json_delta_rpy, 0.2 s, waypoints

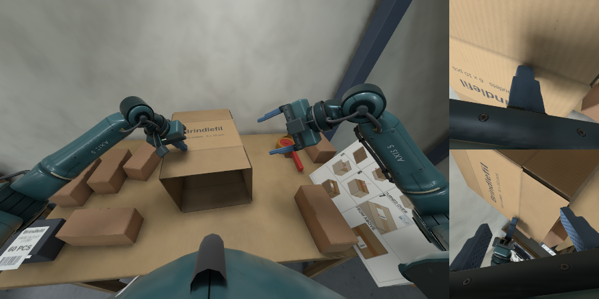R 460 -160 343, 45 61 -65, -63 -31 -72, 90. L 539 113 248, 36 -34 -87, 7 94 -33, 0. Base. Head -4 41. Camera 111 -7 600, 75 -5 -66, -7 -100 0

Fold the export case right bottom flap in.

{"right": {"position": {"x": -25.4, "y": -20.8, "z": -12.2}, "rotation": {"roll": 11.0, "pitch": 4.1, "yaw": -9.1}}, "left": {"position": {"x": 0.9, "y": 0.9, "z": -12.0}, "rotation": {"roll": 0.5, "pitch": 0.8, "yaw": 0.0}}}
